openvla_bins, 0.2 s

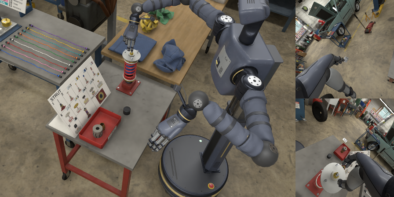R -95 -317 1780, -11 64 76, -25 72 -65, 46, tips 15 16 124, 24 78 125, 6 77 126, -10 40 66, -21 39 60. L 60 156 1147, -11 64 76, 86 -32 40, 96, tips 15 12 123, 21 -106 124, 4 -106 125, -13 -107 122, -28 -104 102. Base. Camera 1512, 11 -65 -76

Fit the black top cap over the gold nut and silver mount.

129 137 109 127 132 133 159 128 128 128 128 128 128 128 128 128 128 128 128 128 128 128 128 128 128 128 128 128 255 128 128 128 128 128 128 128 128 128 128 128 128 128 128 128 128 128 128
